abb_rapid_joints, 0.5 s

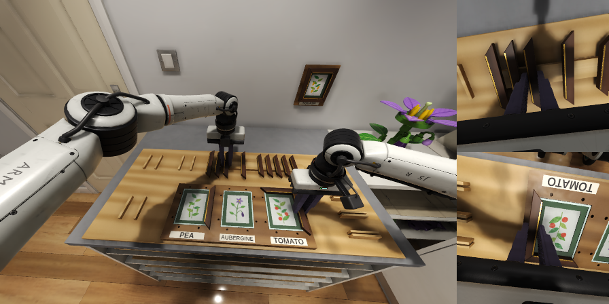R joints 75 53 -83 118 -100 90 66, 394 -214 41, 1 -1 -100, 1 100 -1, 19. L joints 94 -2 -115 44 -69 75 42, 589 31 36, 0 0 -100, -1 -100 0, 19. Torso joints 387. Base. Head 3 43. Camera 153 4 502, 73 3 -68, 4 -100 0
T_ROB_R: MoveAbsJ [75.4,52.9,-82.9,118.3,-100.4,90.2,65.6], vmax, fine, tool0;
T_ROB_R: g_MoveTo 18.8;
T_ROB_L: MoveAbsJ [93.6,-1.6,-114.9,44.0,-68.8,75.4,41.7], vmax, fine, tool0;
T_ROB_L: g_MoveTo 18.8;
Set_torso [387.3];
Set_base [0.0,0.0,0.0];
Set_head [2.5,43.0];

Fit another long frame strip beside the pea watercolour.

T_ROB_R: MoveAbsJ [75.0,52.7,-83.1,117.9,-100.6,89.9,65.5], vmax, fine, tool0;
T_ROB_R: g_MoveTo 7.8;
T_ROB_L: MoveAbsJ [94.5,-1.4,-114.6,44.6,-68.6,76.2,41.6], vmax, fine, tool0;
T_ROB_L: g_MoveTo 7.8;
Set_base [-0.2,0.0,0.0];
